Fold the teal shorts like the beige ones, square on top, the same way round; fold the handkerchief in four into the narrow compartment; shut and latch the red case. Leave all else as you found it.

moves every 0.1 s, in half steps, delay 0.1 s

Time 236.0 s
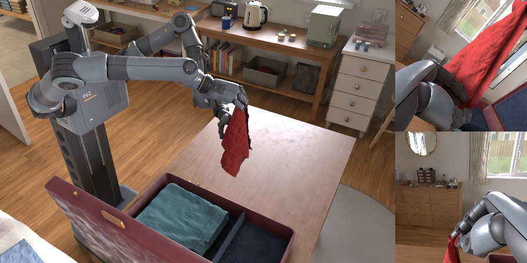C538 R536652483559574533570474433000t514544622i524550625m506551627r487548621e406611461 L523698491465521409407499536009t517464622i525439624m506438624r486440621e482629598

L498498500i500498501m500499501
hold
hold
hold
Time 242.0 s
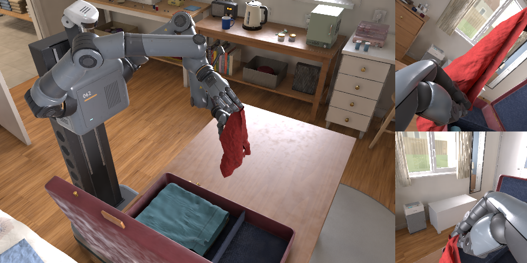C538 R531652478565574485507474404000t514544622i524550625m506551627r487548621e413608487 L520698491465521409407499536000t513457623i523453624m506451626r487452621e482629599

hold
R500498500500496500500 L501498504
R500500502500494500500 L502494511502500498500
R498500502500490500500 L505490517503500496500
R498500502500488500500 L506488522503500496500
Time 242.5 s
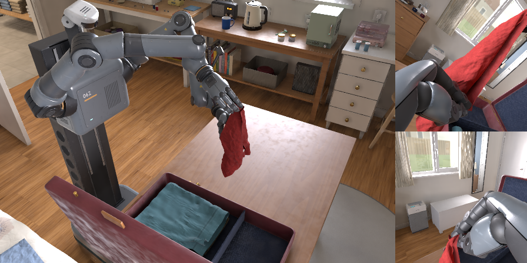C538 R531652478566574488511474404000t514544622i524550625m506551627r487548621e412607486 L521697493465523409407500536000t513457623i523453624m506451626r487452621e481629602

R498500502500488500500 L505488524505500497500
R500502502500486500500 L505488524505502495500
R500502502500486498500 L505488524505502495500
R498502502500486498500 L505490524505500497500
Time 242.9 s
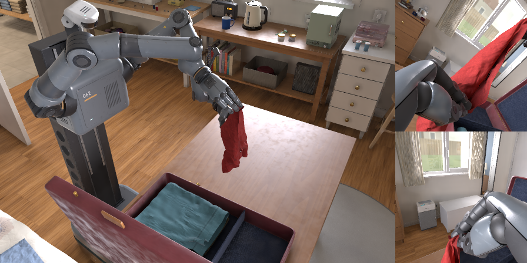C538 R531653479567574494521474406000t514545622i524550625m506552627r487548621e410605483 L522694498465527410407502537000t513457623i523453624m506451626r487452621e479629609

R498500502500486500500 L505488524505500497500
R498500502500486500500 L504488521505502497500
R500500500502490500500 L503492517
R500502500502492500500 L504494513502500498500
